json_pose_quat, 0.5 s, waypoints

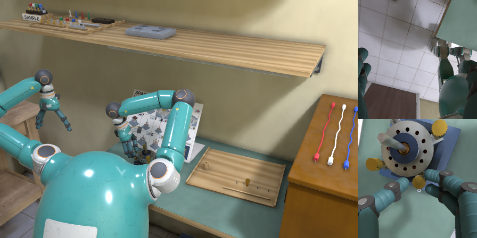R 364 -20 981, 15 -27 -95, -99 -8 -13, 21, tips 0 -20 146, 12 17 146, -12 18 146. L 320 341 1095, 0 0 -100, 0 -100 0, 126, tips 0 75 145, 12 -74 147, -12 -74 147. Camera -834 -500 1815, 86 20 -46, 22 -98 0
{"right": {"position": [0.364, -0.020, 0.981], "rotation": [0.048, 0.721, -0.675, 0.151], "gripper": 0.021, "thumb": [0.000, -0.020, 0.146], "index": [0.012, 0.017, 0.146], "middle": [-0.012, 0.018, 0.146]}, "left": {"position": [0.320, 0.341, 1.095], "rotation": [0.000, 1.000, 0.000, 0.000], "gripper": 0.126, "thumb": [0.000, 0.075, 0.145], "index": [0.012, -0.074, 0.147], "middle": [-0.012, -0.074, 0.147]}}

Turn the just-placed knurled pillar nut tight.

{"right": {"position": [0.362, -0.019, 0.981], "rotation": [0.124, 0.969, -0.187, 0.102], "gripper": 0.028, "thumb": [0.000, -0.023, 0.146], "index": [0.012, 0.021, 0.147], "middle": [-0.012, 0.022, 0.147]}}
